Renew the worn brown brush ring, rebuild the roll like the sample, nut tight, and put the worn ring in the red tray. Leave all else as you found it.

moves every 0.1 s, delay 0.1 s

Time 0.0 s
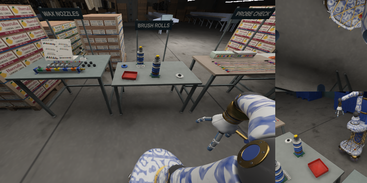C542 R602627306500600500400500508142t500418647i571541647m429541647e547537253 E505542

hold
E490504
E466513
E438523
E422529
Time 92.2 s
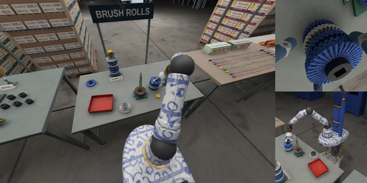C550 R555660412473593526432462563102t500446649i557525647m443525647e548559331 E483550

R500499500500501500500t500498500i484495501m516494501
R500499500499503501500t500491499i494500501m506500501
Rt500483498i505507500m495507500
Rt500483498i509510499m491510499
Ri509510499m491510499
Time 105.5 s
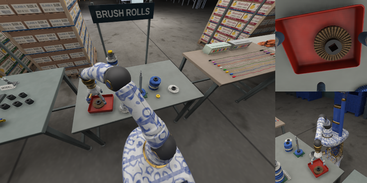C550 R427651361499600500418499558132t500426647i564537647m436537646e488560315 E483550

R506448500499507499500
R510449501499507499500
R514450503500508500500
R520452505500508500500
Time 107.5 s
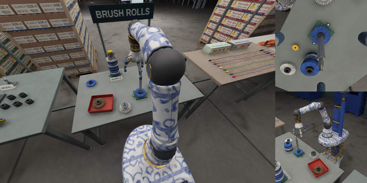C550 R508604383500600500464500593132t500426647i564537647m436537646e524540303 E483550

R549499511500508500500
R550500511500507499500
R550500511500508499500
R549500510500508499500
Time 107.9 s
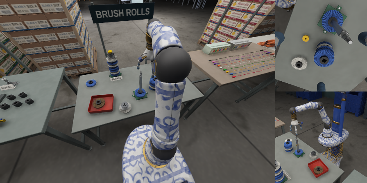C550 R530604388499600499475500597132t500426647i564537647m436537646e529541307 E483550

R549500509500507499500
R550503509500507500500
R549505509501508500500
R549508509501508499500
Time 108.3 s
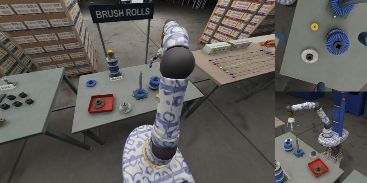C550 R552605392499600500487500599132t500426647i564537647m436537646e535544313 E483550

R548512509500508499500
R547518509500508499500
R545522508501507499500
R541527508501507500500
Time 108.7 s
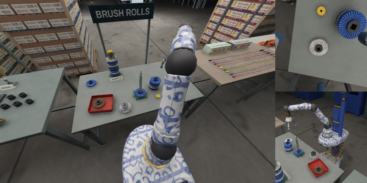C550 R575614396500600500500500600132t500426647i564537647m436537646e542550321 E483550

R537533507500508500500e512516519
R533539507500508499500e510516518
R527542506501508499500e511516515
R521546504501508499500e510515513
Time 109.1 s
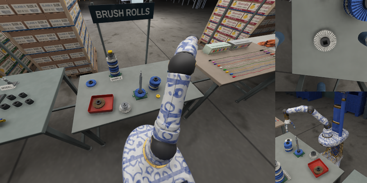C550 R588629399500600500510500599132t500426647i564537647m436537646e548557329 E483550

R515549503500507500500e508515513
R510550503500507500500
R507551502501508499500
R502550501501507499500
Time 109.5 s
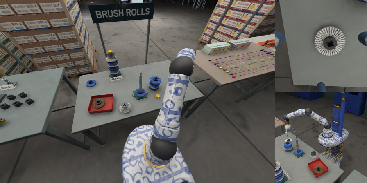C550 R593652400500600500522500598132t500426647i564537647m436537646e551564335 E483550

R499547501500507500500
R498539501500506500500
R499528500501504500500
R499514499
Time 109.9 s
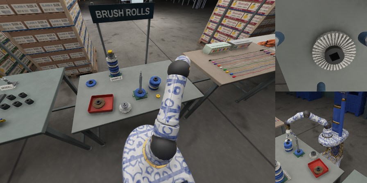C550 R593670400500600500531500595132t500426647i564537647m436537646e552571340 E483550

hold
R499500500
hold
R500501500500501500500
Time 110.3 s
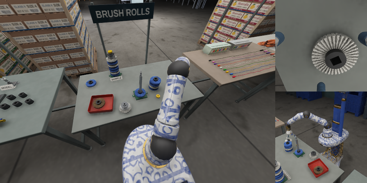C550 R593670400500600500530500595132t500426647i564537647m436537646e552571340 E483550

R502507501500503500500
R504514502500505500500
R503518502
R501517501
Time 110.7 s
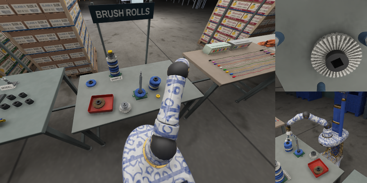C550 R594676400500600500535500594132t500426647i564537647m436537646e553574342 E483550

R500509500
R500503500
hold
hold
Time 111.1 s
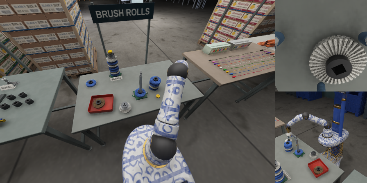C550 R594678401500600500535500594132t500426647i564537647m436537646e553576342 E483550

R500503500t500504500i498498500m503498500
R500506500t500509500i493495500m508495500
R501505500t500512500i490494500m511493500
Rt500509500i490494500m510494500
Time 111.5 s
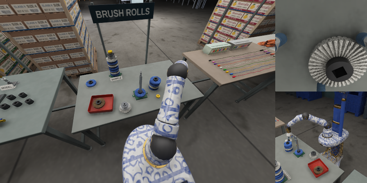C550 R594680401500600500535500594117t500435647i559533646m442533646e554576343 E483550

Rt500505500i500501500m500501501
Rt500499500i497500501m504500501
Rt500496501i491497502m510497502
Rt500501501i484492501m517492501
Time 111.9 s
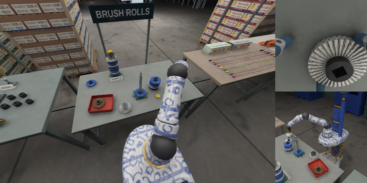C550 R594680401500600500535500594115t500437647i559532646m442532646e554576343 E483550

Rt500509501i478489501m523488500
hold
hold
Ri478494500
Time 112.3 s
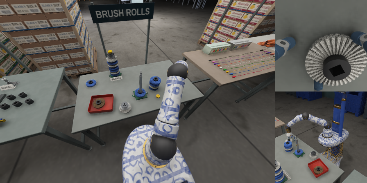C550 R594680401500600500535500594104t500446648i558526647m444525647e554576343 E483550

hold
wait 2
R500487500500498500500
R501472499500494500500
R502459499500491500500
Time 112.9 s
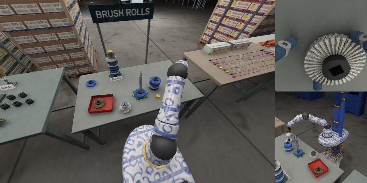C550 R594674400500600500531500595103t500446648i558525647m443524647e553573341 E483550

R503451499500489500500
R503447499500487500500
R503446499500487500500
R502446500500488500500
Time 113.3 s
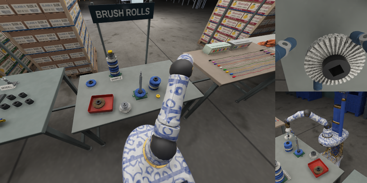C550 R595654400500600501515499599103t500446648i558525647m443524647e553565334 E483550

R500446500501488500500
R496447499501487500500
R490448497500487500500
R483451497500488500500
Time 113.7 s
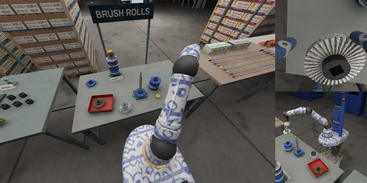C550 R594630400500600502496498600103t500446648i558525647m443524647e552558328 E483550

R475455496500488501500
R468461495500487501500
R462466494500487500500
R456473493500487500500
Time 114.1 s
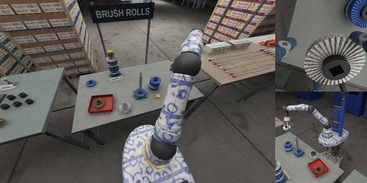C550 R582611398499600502476497597103t500446648i558525647m443524647e546551322 E483550

R453480493500487501500
R451487492500488501500
R449491492500488500500
R449495492500487500500
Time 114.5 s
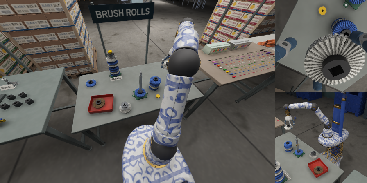C550 R561603394499600503458497591103t500446648i558525647m443524647e538545314 E483550

R449498493500487501500
R449499493500488501500
R449500493500488501500
R449500493501487501500
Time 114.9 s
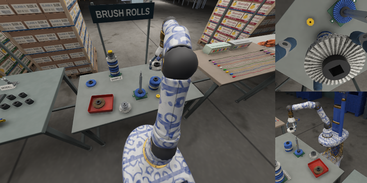C550 R535603391498600503439497579103t500446648i558525647m443524647e532542308 E483550

R453501494501488501500
R461500494500490501500
R472500496500493500500
R485500498500496500500
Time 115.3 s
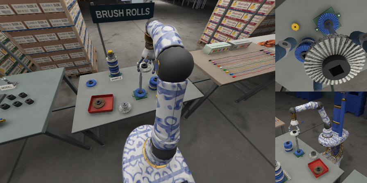C550 R519603389497600503429496570103t500446648i558525647m443524647e528541306 E483550

hold
R500500500500500501500
hold
R500499500
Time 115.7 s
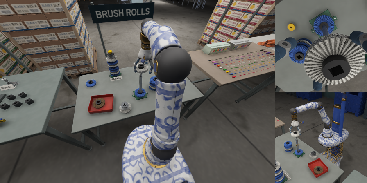C550 R517603388497600503427496568103t500446648i558525647m443524647e528541306 E483550

R500501501
R501509502501499501500
R501519502502499502500
R500524501
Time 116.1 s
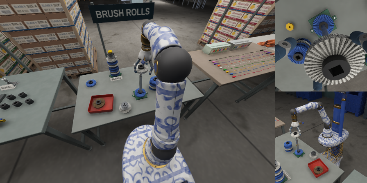C550 R517607389495600504427494568103t500446648i558525647m443524647e528541305 E483550

R500526500
R500524500
R500520500
R500516500501500501500
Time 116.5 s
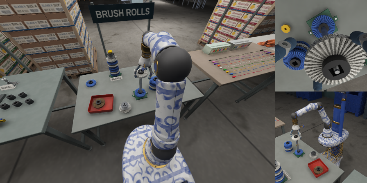C550 R517619389495600505427493568103t500446648i558525647m443524647e528541307 E483550

R501515499503500503500
R501518499507499508500
R501522498511499512500
R502524498513500513500
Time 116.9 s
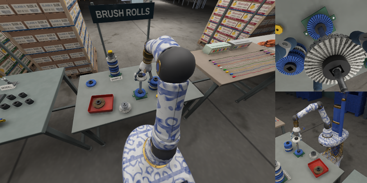C550 R517628389482597517428475565103t500446648i558525646m443524647e531540303 E483550

R502525498512501513500
R502530499508500509500
R502535500504500504500
R500541500
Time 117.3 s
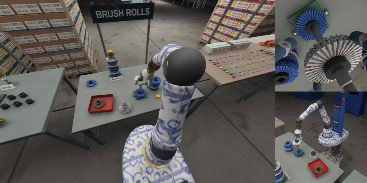C550 R517640389472592526432461562103t500446648i558525646m444524647e534540303 E483550

R500544500
R501545500e502512525
R500544499
R500539500
